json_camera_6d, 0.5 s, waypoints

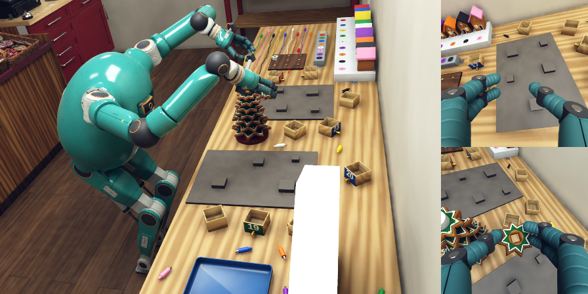R 149 -178 1379, 67 25 70, 69 15 -71, 32, tips 0 -25 145, 12 20 145, -12 27 147. L 113 -372 1710, 84 51 19, -30 73 -61, 40, tips 0 29 146, 12 -28 147, -12 -28 147. Base. Camera 866, -14 -82 -56
{"right": {"position": [0.149, -0.178, 1.379], "rotation": [0.278, -0.958, 0.074, 0.688, 0.145, -0.711], "gripper": 0.032, "thumb": [0.000, -0.025, 0.145], "index": [0.012, 0.020, 0.145], "middle": [-0.012, 0.027, 0.147]}, "left": {"position": [0.113, -0.372, 1.710], "rotation": [0.451, -0.454, -0.768, -0.302, 0.733, -0.610], "gripper": 0.040, "thumb": [0.000, 0.029, 0.146], "index": [0.012, -0.028, 0.147], "middle": [-0.012, -0.028, 0.147]}, "base": [0.000, 0.000, 0.000]}

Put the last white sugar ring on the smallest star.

{"right": {"position": [0.093, -0.261, 1.404], "rotation": [0.137, -0.979, 0.151, 0.823, 0.027, -0.568], "gripper": 0.017, "thumb": [0.000, -0.019, 0.143], "index": [0.012, 0.020, 0.145], "middle": [-0.012, 0.018, 0.145]}, "left": {"position": [0.156, -0.404, 1.816], "rotation": [0.538, -0.570, -0.621, -0.016, 0.730, -0.684], "gripper": 0.040, "thumb": [0.000, 0.029, 0.146], "index": [0.012, -0.028, 0.147], "middle": [-0.012, -0.029, 0.147]}, "base": [0.000, 0.000, 0.000]}
